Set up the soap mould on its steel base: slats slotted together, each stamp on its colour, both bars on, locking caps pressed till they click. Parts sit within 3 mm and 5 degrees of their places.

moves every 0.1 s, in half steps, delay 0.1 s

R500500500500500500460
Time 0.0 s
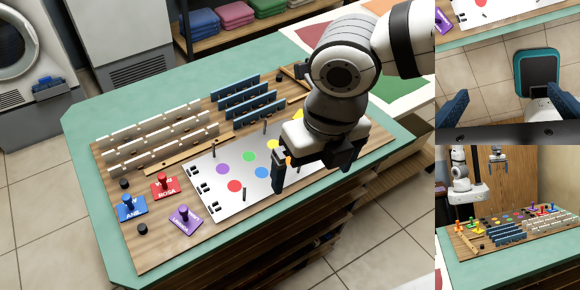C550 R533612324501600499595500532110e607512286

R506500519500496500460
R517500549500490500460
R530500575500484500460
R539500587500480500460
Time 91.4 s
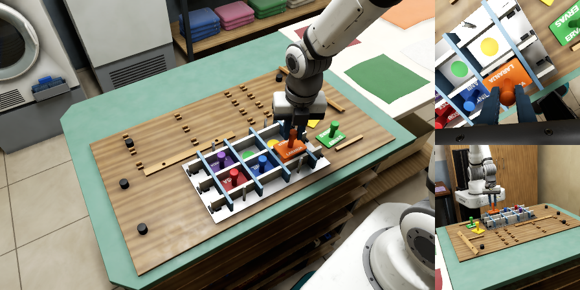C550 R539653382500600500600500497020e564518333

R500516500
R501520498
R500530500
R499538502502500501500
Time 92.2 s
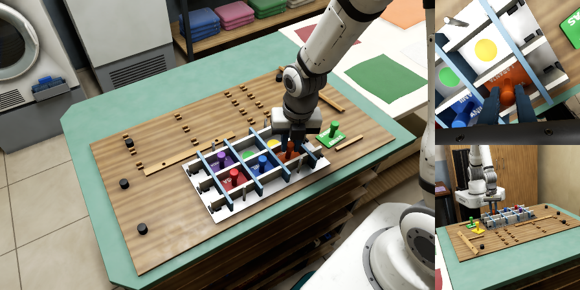C550 R539665382500600500600500497020e559523343

hold
hold
R500500500500500500514
hold
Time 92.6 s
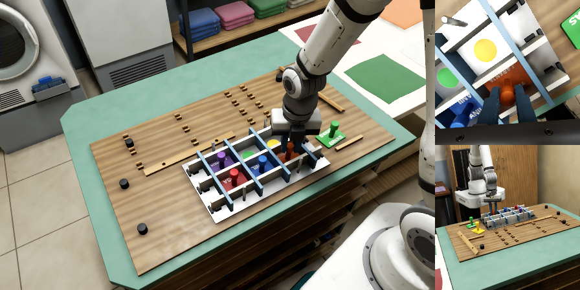C550 R539666382500600500600500497020e558523344

hold
hold
R503484502
R507454505
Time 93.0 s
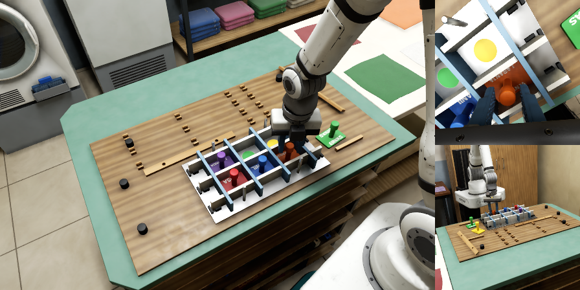C550 R539665382500600500600500497034e558523344

R525440513500502500508
R552446530500508500500
R575466546500512500500
R585484553500512500500
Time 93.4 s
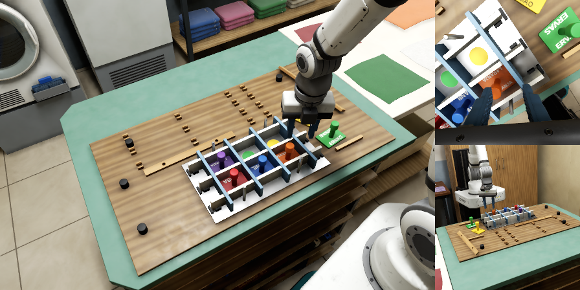C550 R547654386500600500600500494042e565519337

R589496551498512499500
R590504553500512497500
R581512548500510497500
R564520538501506498500
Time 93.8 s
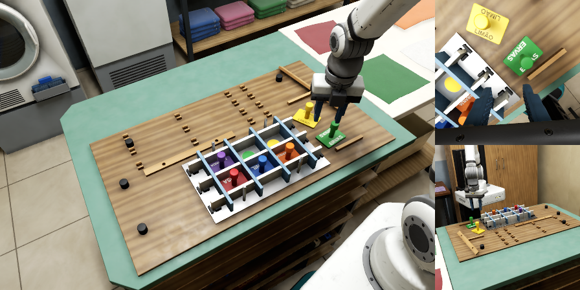C550 R566654398500600500599500485042e573520341

R540522526501504498500
R519522511
R507514505
hold
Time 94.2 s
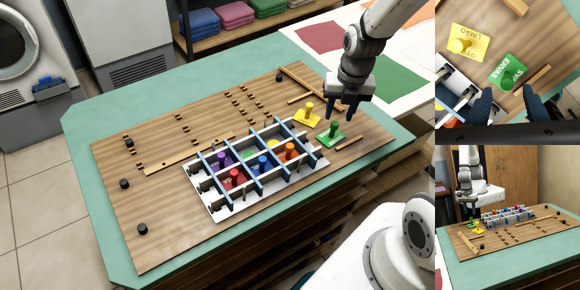C550 R573658402500600500598500482042e577523347

R500500500
hold
hold
R500520500
R497540500
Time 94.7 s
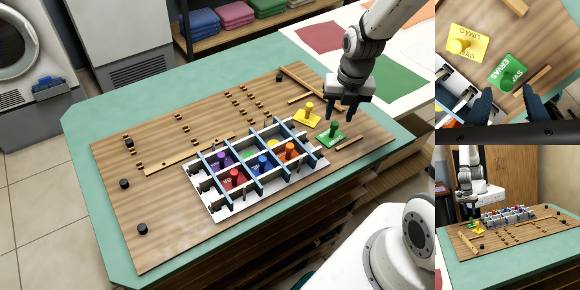C550 R573658402500600500598500482042e577523348

R497542500
R498532499
R501520498
R500512500
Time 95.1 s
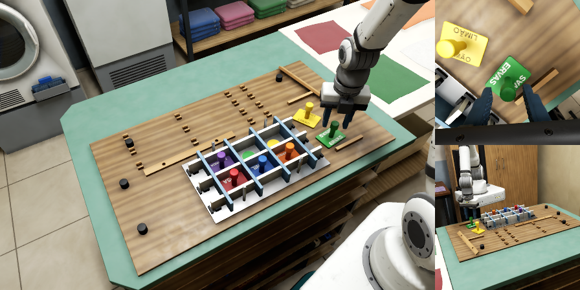C550 R573666402500600500598500482042e576527354

R500506500
hold
hold
R500500500500500500468
